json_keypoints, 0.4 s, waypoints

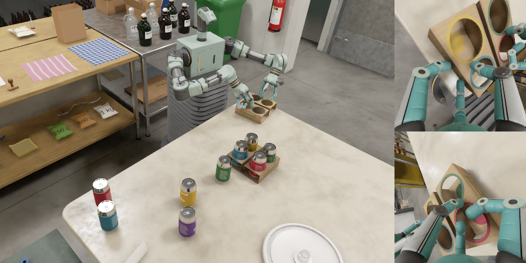R 568 -38 987, 60 33 -73, -63 -35 -69, 10, tips 0 -1 147, 17 10 109, -16 10 108. L 526 117 971, 16 -53 -83, 24 -80 56, 42, tips 0 30 147, 25 -15 147, -24 -14 146. Base. Camera 1589 -1230 2012, -61 48 -63, 59 81 5
{"right": {"points": [495.9, -77.5, 1074.1, 577.8, -32.5, 997.2, 558.7, -43.1, 976.6], "thumb": [0.0, -0.6, 147.2], "index": [16.9, 9.6, 108.5], "middle": [-16.2, 9.9, 108.1]}, "left": {"points": [506.7, 180.5, 1070.4, 533.4, 92.0, 987.9, 518.6, 141.2, 953.5], "thumb": [0.0, 30.0, 147.1], "index": [24.8, -14.7, 147.0], "middle": [-24.4, -13.7, 146.4]}, "base": [0.0, 0.0, 0.000]}

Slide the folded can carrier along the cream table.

{"right": {"points": [499.7, -76.9, 1060.7, 582.1, -31.6, 983.6, 555.4, -46.2, 957.0], "thumb": [0.0, 16.5, 135.1], "index": [17.0, 9.7, 108.4], "middle": [-16.1, 10.0, 108.2]}, "left": {"points": [509.0, 178.8, 1073.8, 535.1, 91.8, 990.1, 520.9, 138.3, 957.7], "thumb": [0.0, 25.2, 145.8], "index": [24.7, -14.5, 146.9], "middle": [-24.3, -12.8, 146.4]}, "base": [-0.1, -0.1, 0.000]}
